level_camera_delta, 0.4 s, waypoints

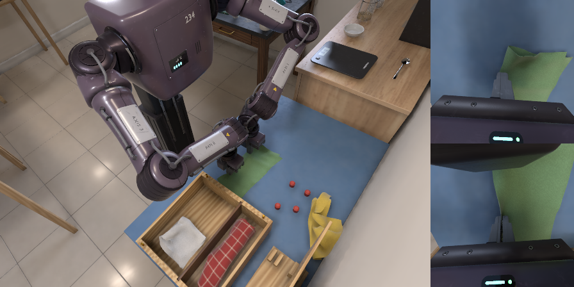R -36 887 512, 0 100 0, 76 0 -65, 2. L 49 887 605, 1 100 -1, 76 -1 -65, 0. Base. Camera 901, -8 80 59, 99 10 0

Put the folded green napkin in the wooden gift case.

R499501500500500500499 L498496502501500500508 B500500500
